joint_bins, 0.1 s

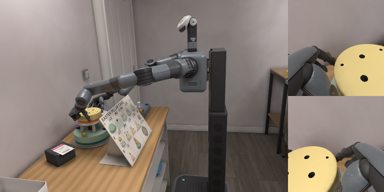R joints 83 9 -93 60 40 -38 128, 686 238 178, 11 63 -77, 97 -22 -5, 61, tips 16 -7 123, 28 97 125, 6 43 69, -13 41 61. L joints 68 71 -77 65 125 -40 0, 704 387 178, -3 -44 -90, -100 2 2, 54, tips 16 1 125, 28 -94 126, 6 -45 64, -14 -43 57. Torso joints 733. Base. Camera -22 1496 671, 26 -92 -29, -96 -25 -8

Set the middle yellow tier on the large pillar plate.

128 127 128 126 129 129 127 121 128 128 128 128 128 128 128 128 128 128 128 128 128 127 128 127 128 128 127 104 128 128 128 128 128 128 128 128 128 128 128 128 128 128 128 128
